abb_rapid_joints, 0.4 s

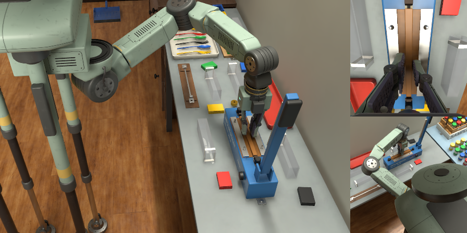R joints -34 112 86 102 68 89 -158, 684 -163 103, 0 0 -100, -100 1 0, 15. Torso joints 585. Base. Camera 354 -1019 921, 9 75 -66, 99 -11 1
MoveAbsJ [-34.4,111.7,85.8,102.0,67.9,89.4,-157.7], vmax, fine, tool0;
g_MoveTo 15.1;
Set_torso [585.0];
Set_base [0.0,0.0,0.0];

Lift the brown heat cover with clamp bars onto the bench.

MoveAbsJ [-34.2,111.3,86.5,102.3,68.3,88.8,-158.5], vmax, fine, tool0;
Set_base [0.0,0.1,0.0];
